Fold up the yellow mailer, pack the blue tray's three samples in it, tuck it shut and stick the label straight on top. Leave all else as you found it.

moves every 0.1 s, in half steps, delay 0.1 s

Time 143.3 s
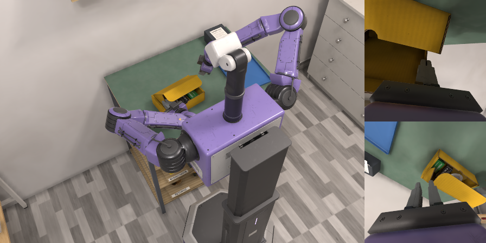C554 R500821557475591534481530407021e588732535 L455843531442528577421506439002e416788465

R446498462496452479540e450510517
R447500461496454479510e444512515
R446502462497454477500e441512513
R444502461499454478500e437512511
R444500461498454480500
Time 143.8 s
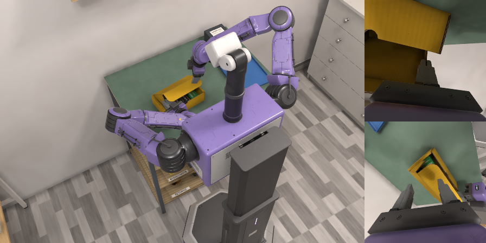C554 R489821549480595525516528405062e577734538 L455843531442528577421506439002e416788465

R444502461498454480500
R446504462496454479500
R451516466496454479500
R458528470496454479500
R470536477498466485500
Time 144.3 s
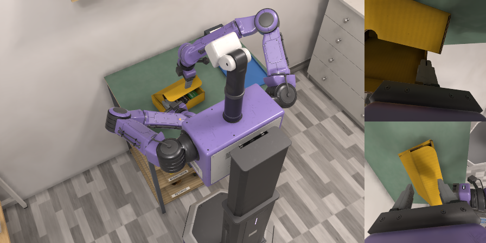C554 R479822542487598517548522415062e563738539 L455843531442528577421505439002e416788465

R482538487e469526509
R491528495
R498516499
hold
hold
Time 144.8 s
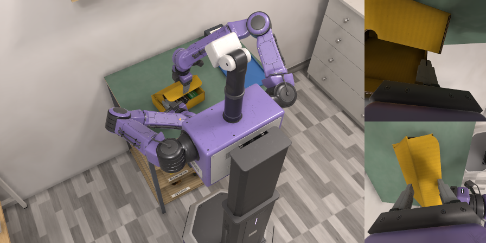C554 R476827540489598516556519419062e559741540 L455843531442528577421506439002e416788465

hold
L500500500500500500518
hold
hold
hold
L504496489
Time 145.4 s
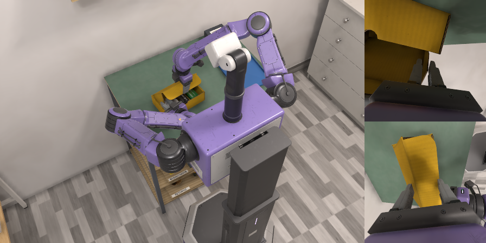C554 R476827541489598516556519419062e559741540 L455844531442528577421505439020e416788465

L514490469e491532480
L511488451498500496500e477540460
L489490444489500491500e458530435
L463492452479500488500
L451496468469504486500
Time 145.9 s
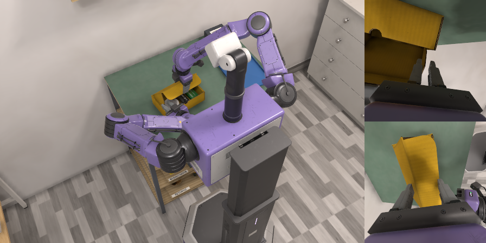C554 R476827541489598516556519419062e559741541 L455842524443532576421506439020e411793457

L455496482459510487500
L460496492454514486500
L464494497452514487500
L466492503453514485500
L465492507453514485500
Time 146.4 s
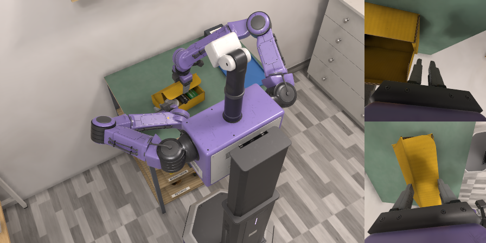C554 R476827541489598516556519419062e559741541 L447841520451554568418497443020e405780448

L466492514453514485500
L472492518458520489500
L481494519469530493500
L488500516480542495500
L493504515486548496500
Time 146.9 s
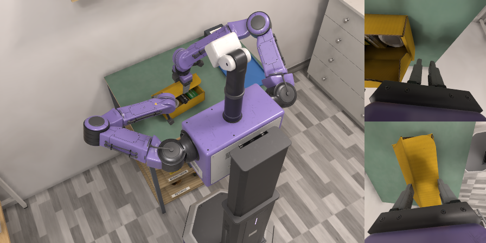C554 R476827541489598516556519419062e559741541 L441840523465577554410489458020e402770438

L499506513489552498500
L502508513489552498500
L506510513489552498500
L507510511489552498500
L510510511489552498500
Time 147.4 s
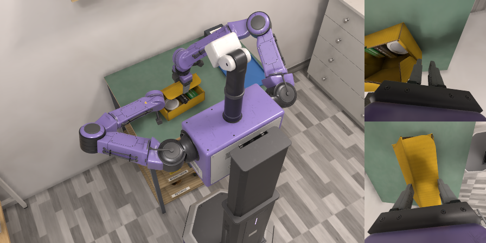C554 R476827540489598516556519419062e559741541 L441841526486582556401488492020e400770432

L511510509489552498500
L511510509489552498540
L511510509489552498540e498506496
L509512508489552498540
L510512506489552498527
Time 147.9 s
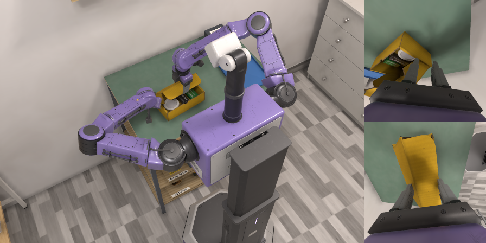C554 R476827541489598516556519419062e559741540 L443844528506586551404490527060e400771431

L510512506489552498500
L510512506489552498500
L510514506489552498500
L510514506489552498500
L509514505490552497500
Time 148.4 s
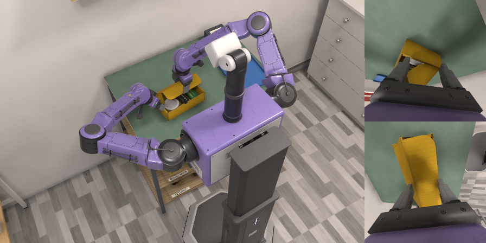C554 R476827541489598516556519419062e559741540 L445846529523589539420495559076e401772435

L509514505490552497500e506524529
L507520504492546498500
L509530505
R494502494 L509536505
R483502485500498500500 L509534505
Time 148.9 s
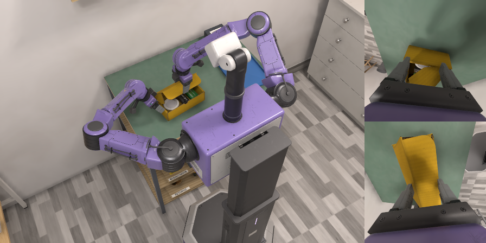C554 R476827541489598516556519419062e559741540 L446850530534591525441500581076e402776440

R471504475 L507530504
R460504469 L505528503
R462506470500498500500 L503528502
R474504482 L502528504499500502500
hold
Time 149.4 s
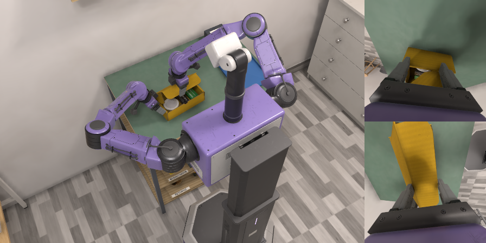C554 R471828536489598516557519420062e553741539 L447853531535590525442500581076e403778442

hold
hold
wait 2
R499504506
R498504511
hold
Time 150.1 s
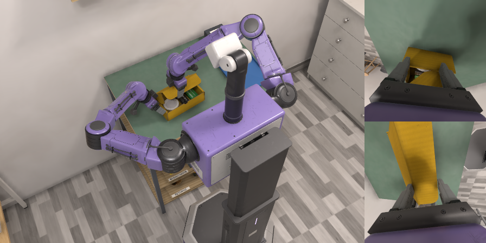C554 R470828535489598516557520420062e552741538 L447853531536590525442501581076e403778442

R498504511
R498504508
hold
hold
R497530505502500501500e494514506
R497554505505502503500
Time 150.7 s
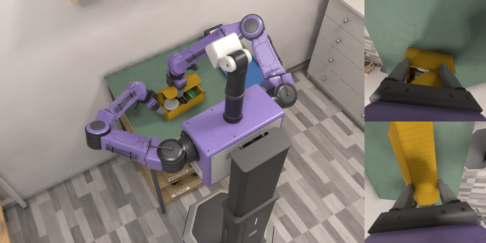C554 R470828535489598516557520420063e552741538 L447853531536590525442501581076e403778442

R496566507514502508500
R493562512518502513500
R487550518517500510500
R484544523
R480542530498500499500
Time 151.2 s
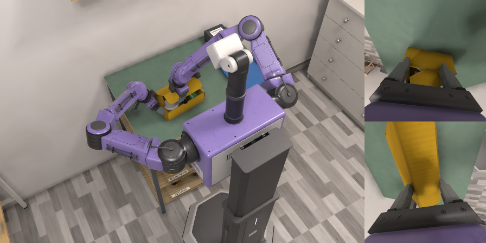C554 R470836535481594527554533423069e549741537 L447853531535590525441500581076e403778442

R476544532490500494500
R477542530482500487500
R479542527475500483500
R485542521475500483500
R490542513
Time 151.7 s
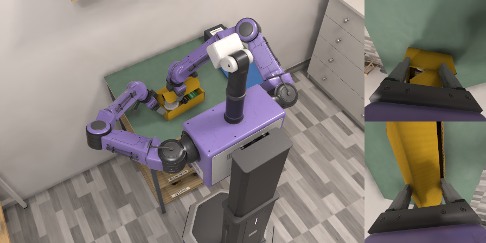C554 R466839541484596524555529422074e547746539 L447853531535590525441501581076e403778442

R496546502487500490500
R500540500495500497500e491524506 L501528503
R505534496503500502500e495508501
R505534496509500505500
R504532498509500505500
